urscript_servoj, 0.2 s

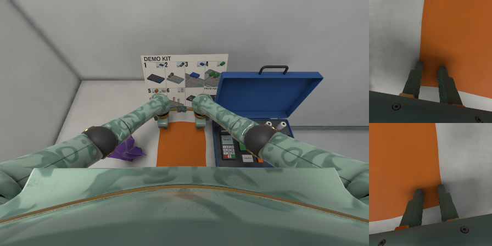R joints 36 -1 -53 42 51 -80 -31, 440 -78 13, 1 -1 -100, 100 -1 1, 24. L joints 36 4 -54 46 55 -82 -32, 440 104 13, 0 1 -100, -100 0 0, 25. Torso joints 517. Base. Head 0 63. Camera 84 0 734, 45 0 -89, 0 -100 0
servoj([0.6337, -0.0101, -0.9208, 0.7322, 0.8974, -1.4043, -0.5394]) # right
rq_move(199) # right
servoj([0.6214, 0.0674, -0.9387, 0.8069, 0.9520, -1.4242, -0.5517]) # left
rq_move(197) # left
set_torso([0.517])
set_base([0.000, 0.000, 0.0000])
set_head([-0.0011, 1.1001])

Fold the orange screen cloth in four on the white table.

servoj([0.6390, -0.0203, -0.9220, 0.7053, 0.8974, -1.3911, -0.5512]) # right
servoj([0.6218, 0.0625, -0.9402, 0.7915, 0.9508, -1.4141, -0.5604]) # left
rq_move(202) # left
set_base([0.000, 0.000, -0.0006])
